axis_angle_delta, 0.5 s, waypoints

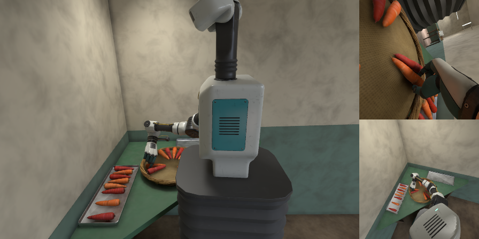R 393 -384 56, 31 29 -91, -42 90 14, 15, tips 16 27 124, 15 67 125, 7 45 62, -10 43 56, -22 42 51. Base. Camera 45 610 717, 14 -93 -34, -99 -13 -5

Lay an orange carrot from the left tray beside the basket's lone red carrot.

position: 0.0 0.0 0.0; rotation: -0.99 -0.14 -0.01 0.1; gripper: 1.8; thumb: 0.0 -0.3 0.0; index: 0.1 0.3 0.0; middle: 0.0 -0.1 0.3; ring: 0.0 -0.2 0.3; little: 0.0 -0.1 0.1
base: 0.0 0.0 0.0
